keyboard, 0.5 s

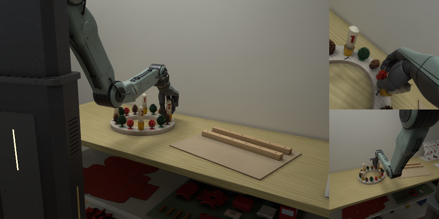R 17 450 1598, 2 100 3, 48 -4 87, 39, tips 20 27 149, 31 85 150, 8 85 150, -13 51 71. Base. Camera 506, 0 26 96, 100 -1 0

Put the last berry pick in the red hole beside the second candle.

> r12 thumb 0 1 -1 ring 0 -3 6
